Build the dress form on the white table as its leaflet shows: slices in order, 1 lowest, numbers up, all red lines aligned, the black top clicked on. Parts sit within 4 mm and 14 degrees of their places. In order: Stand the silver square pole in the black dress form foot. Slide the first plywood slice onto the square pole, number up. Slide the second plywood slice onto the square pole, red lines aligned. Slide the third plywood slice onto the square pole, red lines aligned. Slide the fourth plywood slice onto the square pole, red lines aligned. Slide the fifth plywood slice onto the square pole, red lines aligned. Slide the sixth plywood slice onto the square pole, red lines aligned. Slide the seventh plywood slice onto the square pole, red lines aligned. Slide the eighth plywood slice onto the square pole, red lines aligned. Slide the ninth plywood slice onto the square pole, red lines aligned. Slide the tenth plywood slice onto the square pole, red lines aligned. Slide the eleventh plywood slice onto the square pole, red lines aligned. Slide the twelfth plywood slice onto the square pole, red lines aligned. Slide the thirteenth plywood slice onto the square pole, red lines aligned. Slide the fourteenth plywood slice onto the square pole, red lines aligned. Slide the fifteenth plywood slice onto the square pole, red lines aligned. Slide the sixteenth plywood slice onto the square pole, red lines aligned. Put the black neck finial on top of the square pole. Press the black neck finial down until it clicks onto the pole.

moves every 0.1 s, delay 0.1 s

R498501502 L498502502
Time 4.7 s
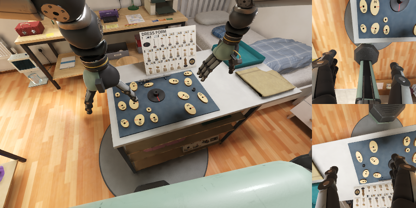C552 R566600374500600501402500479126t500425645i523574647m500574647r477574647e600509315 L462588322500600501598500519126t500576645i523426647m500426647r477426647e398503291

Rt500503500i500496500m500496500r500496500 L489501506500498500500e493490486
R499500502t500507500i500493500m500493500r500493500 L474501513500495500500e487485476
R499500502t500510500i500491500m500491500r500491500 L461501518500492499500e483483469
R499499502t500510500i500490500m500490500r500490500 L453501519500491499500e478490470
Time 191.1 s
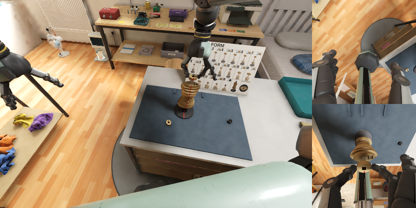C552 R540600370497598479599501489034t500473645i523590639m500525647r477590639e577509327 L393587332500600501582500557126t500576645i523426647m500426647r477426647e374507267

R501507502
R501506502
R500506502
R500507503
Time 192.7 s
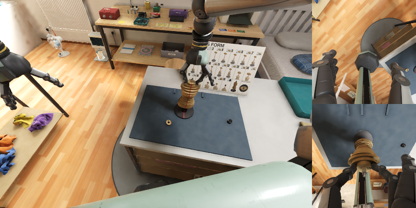C552 R540608370497598479599501489034t500473645i523591638m500525647r477590638e578513329 L393587332500600501582500557126t500576645i523426647m500426647r477426647e374507267

Rt500503499m500496499
R501502504t500501500m500499500
Rt500499500m500501500
R500502503
Rt500499500m500501500
R500501500t500498500m500501500
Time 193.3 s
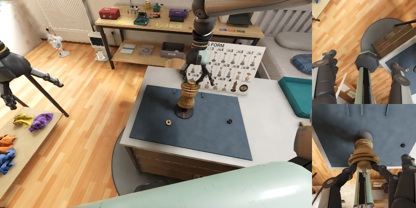C552 R540608370497598479599501488036t500472645i523591638m500526647r477590638e578513329 L393587332500600501582500557126t500576645i523426647m500426647r477426647e374507267

R499493486500501499500t500496500m500503500
R497485471500504499500t500494500i500504497m500505500r500504497
R493484458501513498500t500496500i500508494r500508494
R490491453502522497500i500509493r500509494
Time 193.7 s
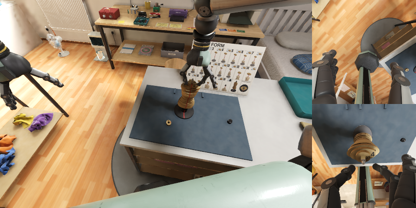C552 R539602358497598480598499479045t500468645i523594636m500530647r477594636e587510324 L393587332500600501582500557126t500576645i523426647m500426647r477426647e374507267

R487508458503527497500i500507494m500501500r500507495
R483527467503530497500i500505496r500505496e530511490
R481542478502532498500e517516499
R480549488502532498500r500503497
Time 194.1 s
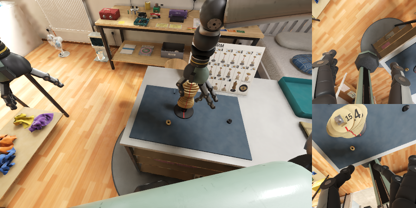C552 R532612343494599487580497440046t500467645i523602629m500531647r477600632e595515324 L393587333500600501582500557126t500576645i523426647m500426647r477426647e373508268

R480552495502533499500
R479552502502533500500r500503497
R480552508502533500500
R481552513502532500500r500504496e491524513
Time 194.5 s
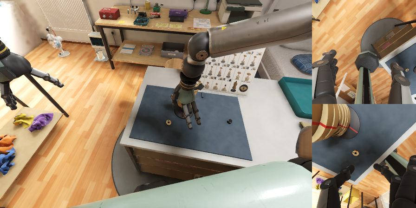C552 R523633342491599493542498409046t500467645i523603629m500531647r477600632e590529332 L393587332500600501582500557126t500576645i523426647m500426647r477426647e373508267

R483552514502526501500
R485548513501517501500
R490539509501509501500
R496527506
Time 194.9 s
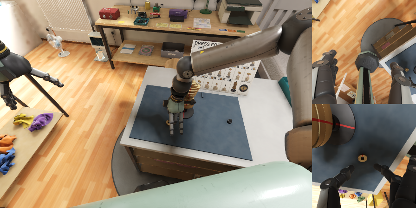C552 R517653346489599497515499401046t500467645i523602629m500531647r477600631e583541337 L393587332500600501582500557126t500576645i523426647m500426647r477426647e374507267

R500514503e507506498
hold
hold
R500502502
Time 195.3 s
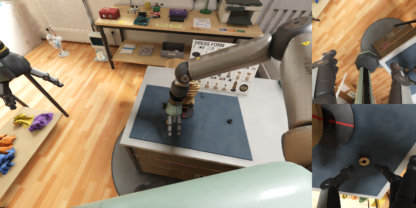C552 R517656347489599498515500401046t500467645i523602629m500531647r477600631e582544338 L393587332500600501582500557126t500576645i523426647m500426647r477426647e374507267

hold
hold
hold
R500503501
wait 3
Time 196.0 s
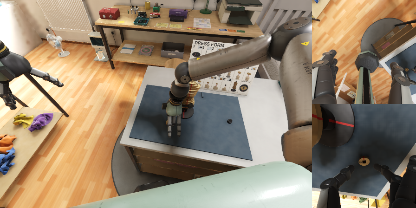C552 R517656347489599498515500401046t500467645i523602629m500531647r477600631e582544338 L393587332500600501582500557126t500576645i523426647m500426647r477426647e374507267

R500510501t500504500m500496500r500503498e507504498
R500517501t500505500m500494500e508514498
R500518502t500505500e507513498
R500515502t500505500m500494500e508507498
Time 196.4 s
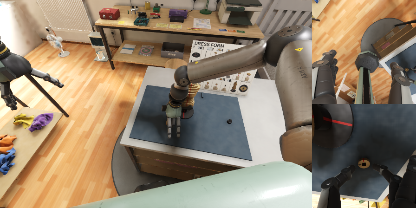C552 R517661347489599498515500401039t500470645i523602629m500527647r477602630e582548338 L393588332500600501582500557126t500576645i523426647m500426647r477426647e373507267

R499511502t500505500m500494500 Le493499482
R500509501t500505500m500494500
Rt500505500m500494500
Rt500503499m500496498r500499501
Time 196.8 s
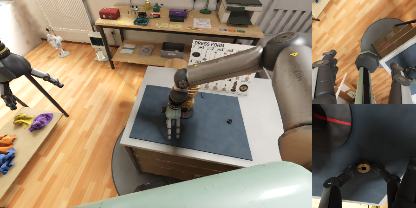C552 R517664347489599498515500401030t500475645i523602629m500522647r477603629e583553338 L393587332500600501582499557126t500576645i523426647m500426647r477426647e374507267

Rt500506498i500497503m500491497r500495504
R500501501i500494505m500489496r500494505
R500484501499503499500t500507498i500494505r500494505e509480497
R501463502499508499500t500506498i500494505m500491497r500494505
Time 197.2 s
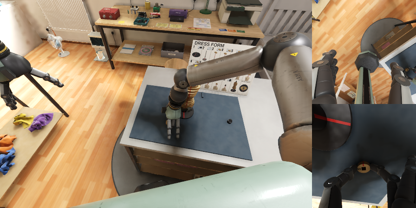C552 R517663346489599498514500401028t500475645i523599633m500521646r477598633e583553338 L393587332500600501582500557126t500576645i523426647m500426647r477426647e374508267

R501451503499519499500t500505499i500494505m500492498r500494505
R502448503499532498500t500504499m500493498r500493505
R503447505499540497500t500505499i500498501m500492498r500497502e513467489
R504450506499542497500t500506498i500499500m500491497e510462488
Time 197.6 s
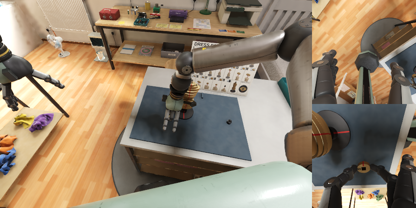C552 R517639348491600501471499404028t500475645i523592638m500521647r477590639e587539335 L393588332500600501582500557126t500576645i523426647m500426647r477426647e373508267

R505450507499544498500i500499501m500490497r500498501e510464486
R506449509500545499500t500507498i500494504m500489497r500496503e511462484
R510452511500544499500i500493504r500495503e509458481
R513453514501544499500i500496502e508452477
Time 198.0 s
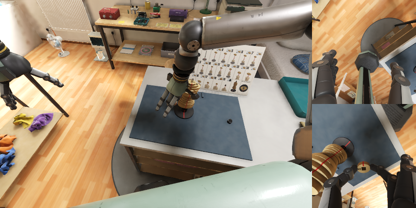C552 R521616351495600506419499442028t500476645i523587641m500521647r477587641e589524330 L393587332500600501582500557126t500576645i523426647m500426647r477426647e374507267

R518458518501544500500i500497502r500499500e511458474
R523462523501544501500i500495502r500498501e514463472
R530473529501536501500i500496502r500497502e518477476
R534484533501526500500e521490482
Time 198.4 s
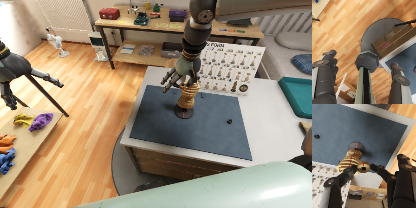C552 R529600358498600509400499494028t500476645i523582643m500521647r477585642e590512324 L393587332500600501582499557126t500576645i523426647m500426647r477426647e374508267

R530495530501515500500t500506498i500497501m500491497r500498501e520497486
R521501522500506500500t500503499i500500499m500494498r500502498
R510503511t500504499i500503498m500493498r500504497
Rt500503499i500507497m500495498
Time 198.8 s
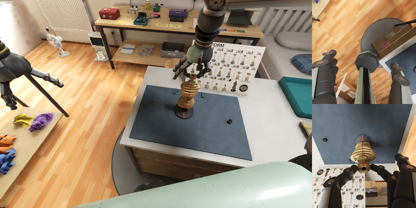C552 R540598368500600509401499513028t500475645i523580644m500521647r477583643e593511321 L393587332500600501582500557126t500576645i523426647m500426647r477426647e373507267

Ri500507497r500504497
R499501502i500505497r500504498
Ri500503498m500494499r500504498
R500502503500500500500
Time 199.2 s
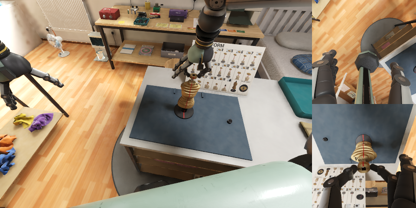C552 R540598369500600510401499513029t500475645i523588640m500522646r477589639e594512322 L393587332500600501582500557126t500576645i523426647m500426647r477426647e374507267

R500503502
R498505501500501499500
R498506501
R498506501
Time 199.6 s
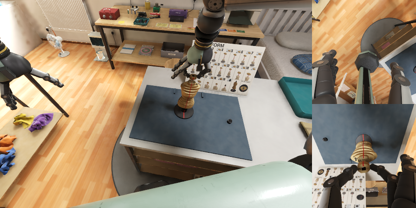C552 R540599368501599510401500513029t500475645i523589639m500522647r477590639e593512322 L393587332500600501582500557126t500576645i523426647m500426647r477426647e373507267

R499507502
R500507502
R501507502
R500507502
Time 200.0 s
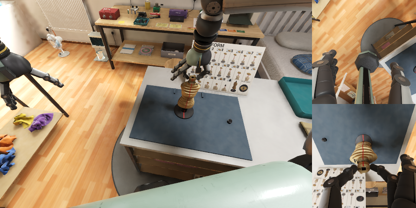C552 R540601368501599510401500513029t500475645i523589639m500522647r477590639e593513323 L393587332500600501582500557126t500576645i523426647m500426647r477426647e374507267

R500507502
R500507502
R500507502
R500507502
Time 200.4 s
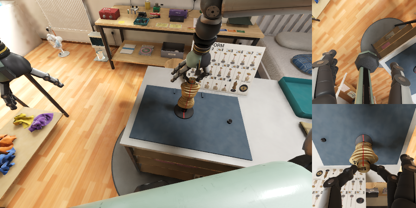C552 R540604368501599510401500513029t500475645i523589639m500522647r477590639e593514324 L393587332500600501582500557126t500576645i523426647m500426647r477426647e374507267

R500506502
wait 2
Ri500501499
Rt500502500i500501500m500497500
R499502501t500499500i500499500m500500501
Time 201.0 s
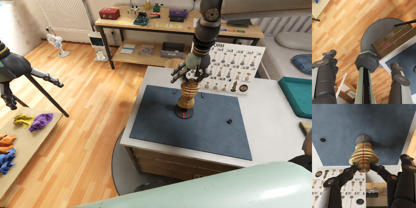C552 R540605368501599510401500513029t500475645i523590638m500522647r477590639e594515324 L393587332500600501582500557126t500576645i523426647m500426647r477426647e374507267

Ri500499501m500501500
Rt500499500
R500502502t500499500m500501499
R501500502t500498500m500502500
R508487499t500496500m500503500
